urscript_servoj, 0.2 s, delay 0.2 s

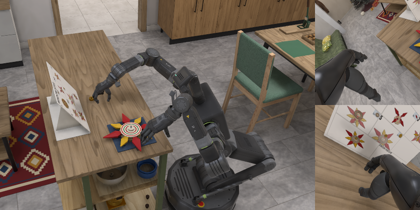R joints 141 50 -104 94 83 -69 45, 655 -253 858, 0 1 -100, 100 1 0, 48, tips 15 15 124, 24 78 125, 7 78 126, -10 40 66, -21 39 60. L joints 163 60 -81 96 99 -110 37, 458 327 1084, 0 0 -100, -100 0 0, 96, tips 15 12 123, 21 -106 124, 4 -106 125, -13 -107 122, -28 -104 102. Torso joints 66. Base. Camera 719 1315 2103, -20 -75 -63, -98 21 5
servoj([2.4530, 0.8730, -1.8233, 1.6433, 1.4544, -1.2049, 0.7940]) # right
rq_move(127) # right
set_thumb([0.015, 0.015, 0.124]) # right
set_index([0.024, 0.078, 0.125]) # right
set_middle([0.007, 0.078, 0.126]) # right
set_ring([-0.010, 0.040, 0.066]) # right
set_little([-0.021, 0.039, 0.060]) # right
servoj([2.8450, 1.0532, -1.4182, 1.6686, 1.7351, -1.9185, 0.6541]) # left
rq_move(0) # left
set_thumb([0.015, 0.012, 0.123]) # left
set_index([0.021, -0.106, 0.124]) # left
set_middle([0.004, -0.106, 0.125]) # left
set_ring([-0.013, -0.107, 0.122]) # left
set_little([-0.028, -0.104, 0.102]) # left
set_torso([0.066])
set_base([0.000, 0.000, 0.0000])

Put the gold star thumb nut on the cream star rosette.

servoj([2.4167, 0.8519, -1.8711, 1.3111, 1.4477, -1.1772, 0.6870]) # right
set_thumb([0.015, 0.014, 0.124]) # right
set_ring([-0.010, 0.040, 0.065]) # right
servoj([2.8519, 1.0497, -1.4153, 1.6627, 1.7362, -1.9243, 0.6529]) # left
set_torso([0.064])
set_base([0.000, 0.000, -0.0003])
